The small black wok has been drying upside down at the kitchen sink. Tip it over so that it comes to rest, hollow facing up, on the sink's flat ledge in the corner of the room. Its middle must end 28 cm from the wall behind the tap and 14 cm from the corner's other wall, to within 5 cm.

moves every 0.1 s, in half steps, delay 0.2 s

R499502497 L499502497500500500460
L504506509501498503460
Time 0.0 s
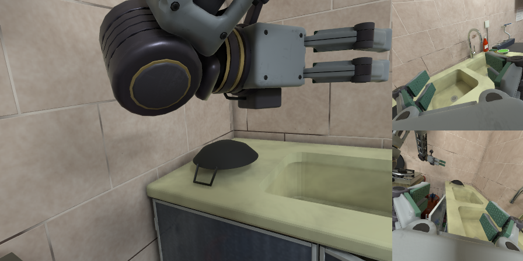C512 R680511246431507572572505569112e722572128 L542501327589506546546497411112e557435261

L510512528498494508460
L520522552497490514460
L529532570498486521470
L533540588496482529500
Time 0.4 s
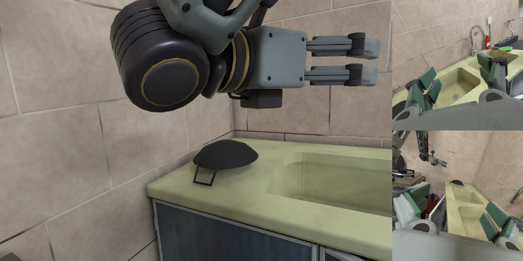C512 R679511246431507572572505569112e722572128 L544503331587510548549498413078e559435262

L535546600494478537500
L534550602492474541500
L531552603491472543500e599542510
L527552598490472544500e598548507
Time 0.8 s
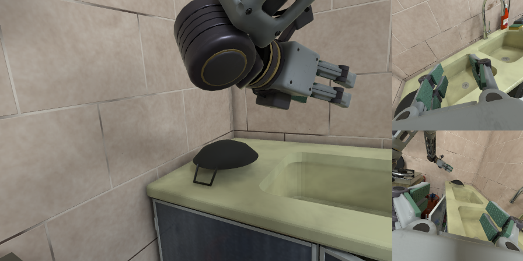C512 R680511246431507572572505569112e722572128 L551512352575532558559508420059e573440267

L522550591489472546500e596556506
L516548581488472548500
L511548574486472547500
L507548567484472546500
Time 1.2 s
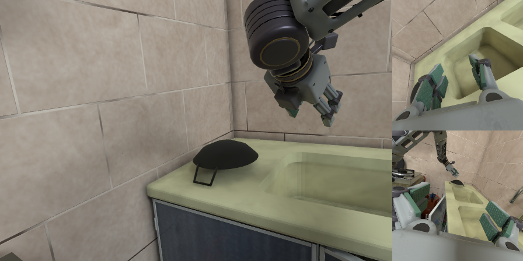C512 R680511246431507572572505569112e722572128 L557523373547558567569523431059e593450269

L503548563483474545500
L498548558483474545500
L494548554484472546500
L489546546491470547500
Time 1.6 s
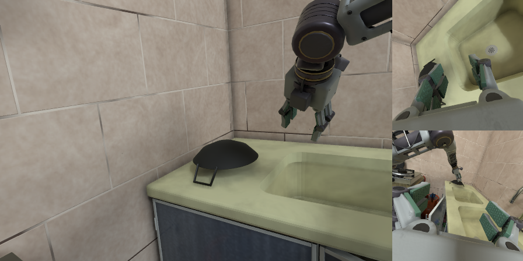C512 R680511246431507572572505569112e722572128 L558533388511577563571538441059e609466272

L486544538497472548500e537600515
L484540530503472549500e529590509
L483532523508474549500e526588502
L484524517511478547500e523594499
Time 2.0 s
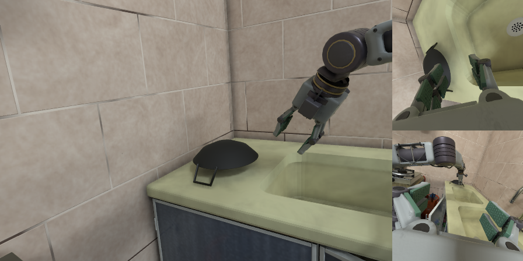C512 R680511246431507572572505569112e722572128 L556543398470578555565559452059e618487277

L487520511510482544500e517606502
L489516508508486536500e511604501
L491510504506490526500e500584504
L493506501505492516500
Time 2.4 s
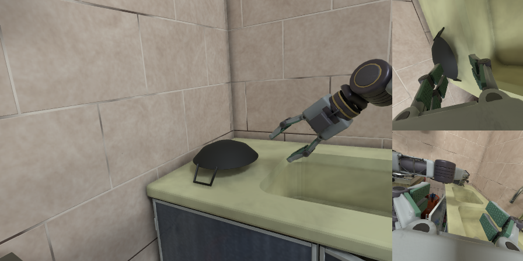C512 R680511246431507572572505569112e722572128 L554548402439559552549580466059e622507277

hold
L496500498501500503500
hold
hold
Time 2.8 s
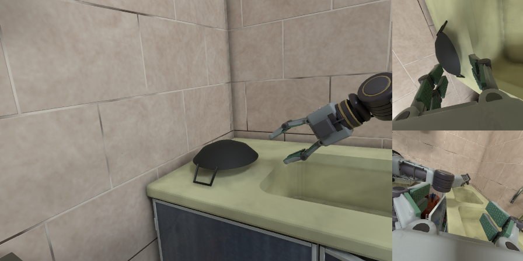C512 R680511246431507572572505569112e722572128 L553549402431551551542586470059e623519277

hold
hold
L495504497
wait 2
L496502500
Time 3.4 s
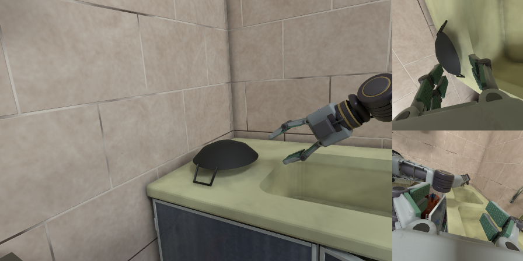C512 R680511246431507572572505569112e722572128 L553549402431551551541586470059e623519277

L487512507503500506500
L478522516510500515500
L466532525516500522500
L458534532520500526500
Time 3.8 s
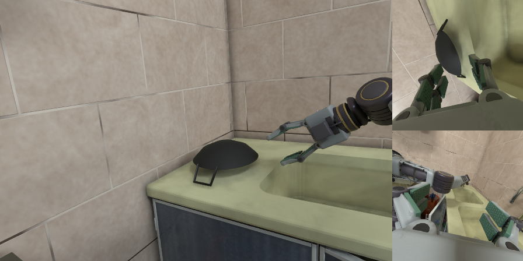C512 R680511246431507572572505569112e722572128 L551551403429548552538588472059e622521277

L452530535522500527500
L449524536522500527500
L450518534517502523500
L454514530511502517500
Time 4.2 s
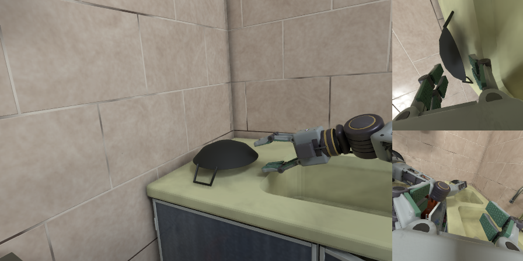C512 R680511246431507572572505569112e722572128 L542557411421525556520597485059e615539280

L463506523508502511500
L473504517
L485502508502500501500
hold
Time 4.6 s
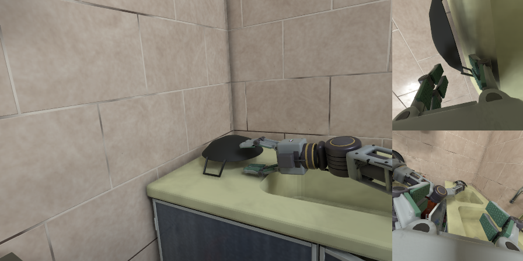C512 R680511246431507572572505569112e722572128 L533560417420512558509599493059e603551285

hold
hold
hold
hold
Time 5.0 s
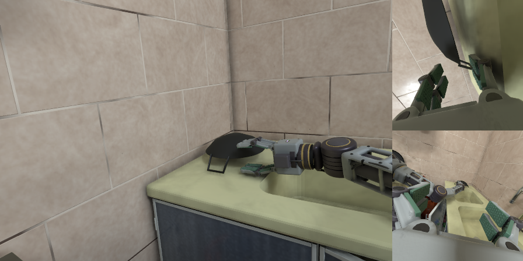C512 R680511246431507572572505569112e722572128 L532560418419511558509599493059e601551286

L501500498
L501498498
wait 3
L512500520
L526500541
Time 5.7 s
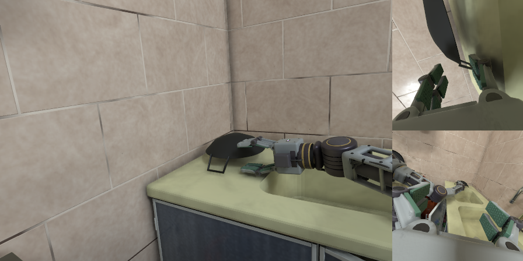C512 R680511246431507572572505569112e722572128 L532559418419511558509599493059e602551286

L526500548502500501500
L526500548
L523498542500502500500
L521498534
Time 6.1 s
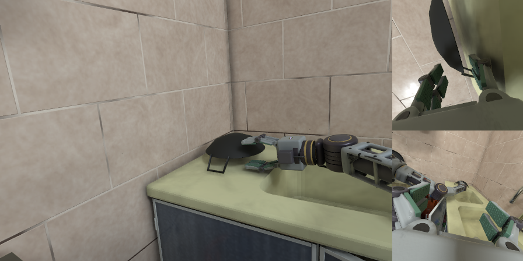C512 R680511246431507572572505569112e722572128 L537559425419511558509599494059e595549292

L518498530
L515500524
L509500516
L508498511
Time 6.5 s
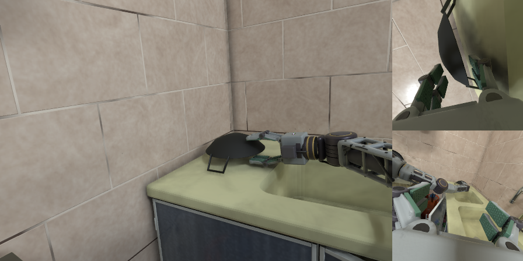C512 R680511246431507572572505569112e722572128 L542559434419510558508599494059e584542300

L504498505e445458523
Le471476512
hold
hold
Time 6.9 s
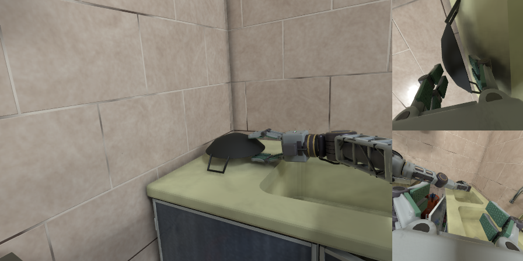C512 R680511246431507572572505569112e722572128 L543559438419510558508599494059e572534306

hold
hold
L494490494502500501460e484492505
L490480497502500501460e466478509
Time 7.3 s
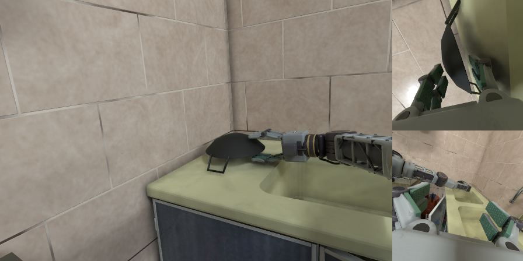C512 R680511246431507572572505569112e722572128 L544559438420511559508599493059e571533307

L481470501501500498460e488484505
L478466504500500500461e514494499
L487480500e514496499
hold
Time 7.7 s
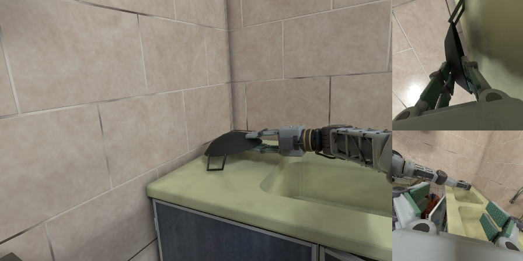C512 R679511246431507572572505569112e722572128 L541554440420510559508600495024e567530308

hold
hold
L501490494e530502491
L501478494496502498500e553506490
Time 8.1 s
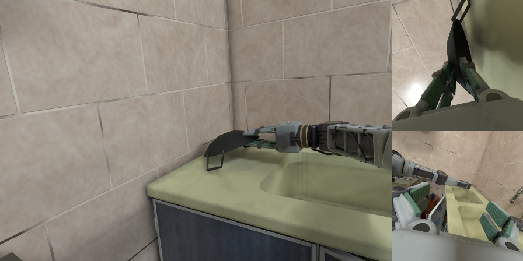C512 R679511246431507572572505569112e722572128 L540552440420509559507600496019e569530308

L502470492e560502482
L499468488496504498500e557500483
L495470488496506498500e551498482
L492458489498508499500e547488484
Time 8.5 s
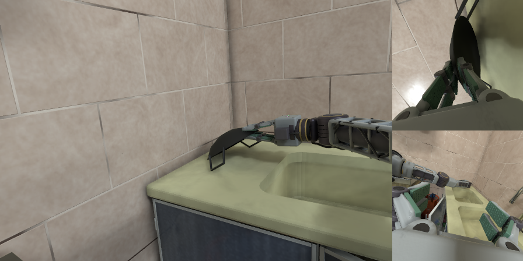C512 R679511246431507572572505569112e722572128 L539547440421509560508600495012e578531306

L492462489498508499500
L496468491497506501500
L497480494497504501500
L498492495498502499500
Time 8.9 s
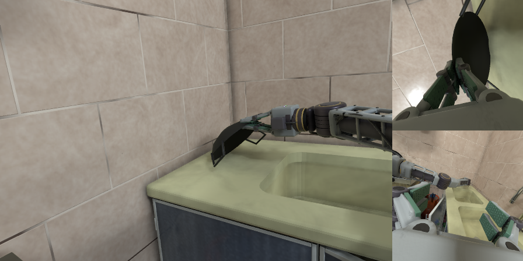C512 R679511246431507572572505569112e722572128 L538539439424509565508600495004e590531301

hold
hold
L493474462496492491500
L484452424492480482500
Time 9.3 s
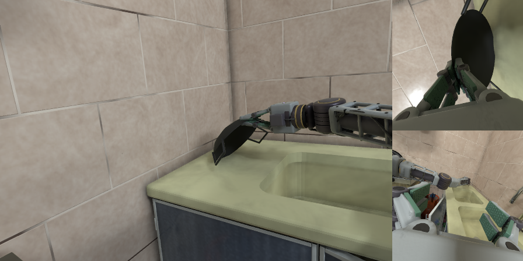C512 R680511246431507572572505569112e722572128 L537537438425509566508600494003e592530300

L480434397490466472500
L478430388491456461500
L475436389494448452500
L474446391499442443500
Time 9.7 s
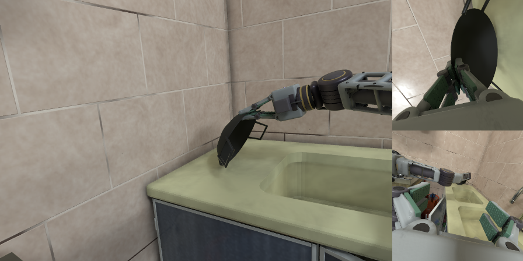C512 R680511246431507572572505569112e722572128 L534528422418528550526596490003e603519296

L476460401503442440500
L478474414509442441500
L482494432516440440500
L486510450520440441500
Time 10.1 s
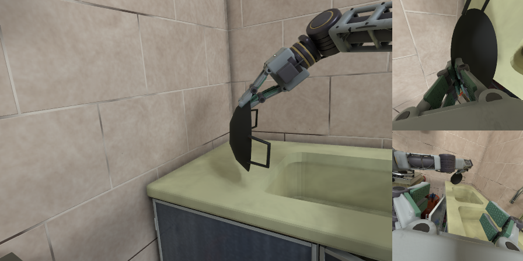C512 R679511246431507572572505569112e722572128 L529519400426565515567574508003e601497295

L491524470524442442500
L494534490530442444500e442460512
L494544511535442446500
L497548528539444448500
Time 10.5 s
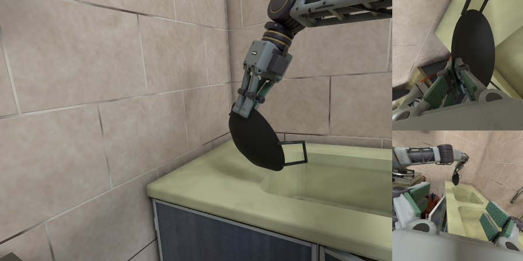C512 R679511246431507572572505569112e722572128 L527524392459591501579535550003e589485298

L502552542543444453500
L503554554549442456500
L506554560552442462500
L506552565555442466500
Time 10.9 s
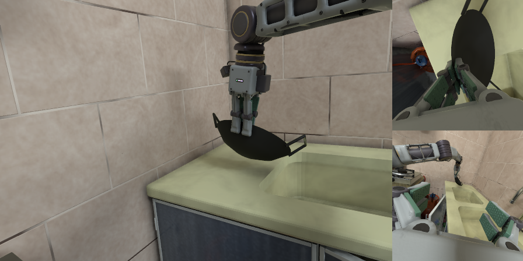C512 R679511246431507572572505569112e722572128 L526536400492598519554488583003e580481300

L506552565553448474500
L506550560551454482500
L507546556545460488500
L506542548536468492500
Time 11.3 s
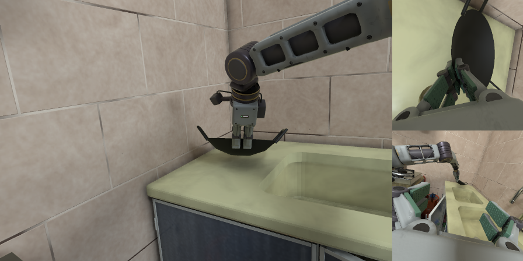C512 R679511246431507572572505569112e722572128 L527549414498585552510448585003e581483300

L505538541527478496500
L505532532520486497500
L503524520513492500500
L502514508e494512508
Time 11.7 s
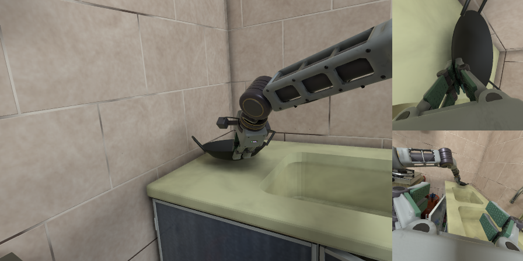C512 R679511246431507572572505569112e722572128 L528560425489573568489431572004e584491302

L502506501504500500500
hold
hold
L501504498502500501514
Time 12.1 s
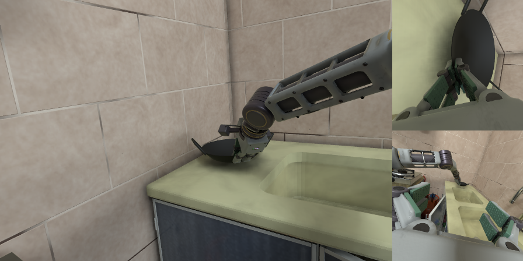C512 R679511246431507572572505569112e722572128 L528563427487570570487429569003e583493303

L501502498
L501502498
hold
hold
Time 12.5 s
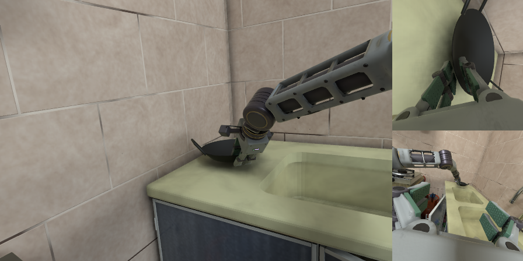C512 R680511246431507572572505569112e722572128 L529563427487570570487428569020e583494303

hold
hold
hold
L500498496
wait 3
L500482482500500500540
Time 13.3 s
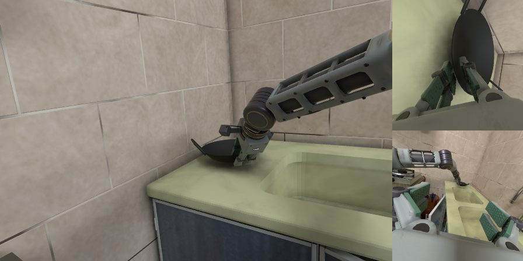C512 R679511246431507572572505569112e722572128 L529563427487570571487428568020e584493303

L504462466500500500540
L510442451500500500540
L512430439500500500540
L513422430500500500540
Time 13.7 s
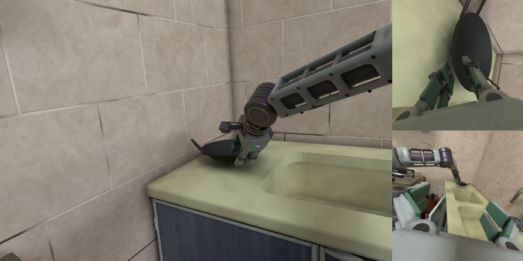C512 R679511246431507572572505569112e722572128 L529559424487570571487428568038e586489301

L512420427500500500537
L512430436
L509446448497500501500
L504470471
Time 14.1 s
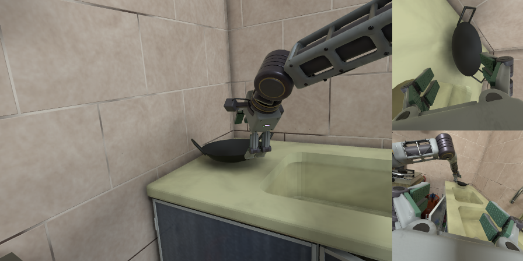C512 R680511246431507572572505569112e722572128 L532542409487569571487428568106e596476290

hold
L498502499
hold
hold
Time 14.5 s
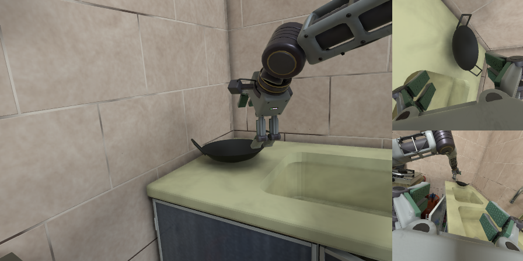C512 R680511246431507572572505569112e722572128 L533534402487570571488428568112e599471284

hold
hold
hold
hold
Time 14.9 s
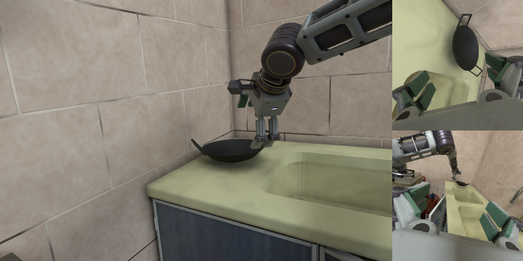C512 R680511246431507572572505569112e722572128 L533534403487570570488428569112e599471284

hold
hold
hold
hold
